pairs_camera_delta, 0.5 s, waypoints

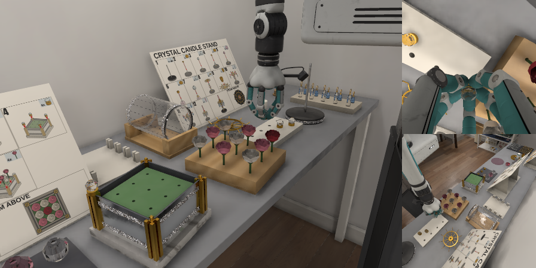R 192 -59 910, 3 91 42, -90 21 -39, 13, tips 0 -14 144, 13 -4 144, 8 12 144, -8 12 145, -14 -4 144. Base. Camera 431, -3 -91 -41

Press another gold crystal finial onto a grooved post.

position x=-109 y=+19 z=-134 rotation rx=-0.2 ry=-0.1 rz=+0.2 grip=+2 thumb thumb_x=+0 thumb_y=+22 thumb_z=-16 index index_x=-31 index_y=+11 index_z=-26 middle middle_x=-19 middle_y=-27 middle_z=-27 ring ring_x=+20 ring_y=-28 ring_z=-28 little little_x=+31 little_y=+10 little_z=-26 | base forward=+0 left=+0 turn_left=+0.0
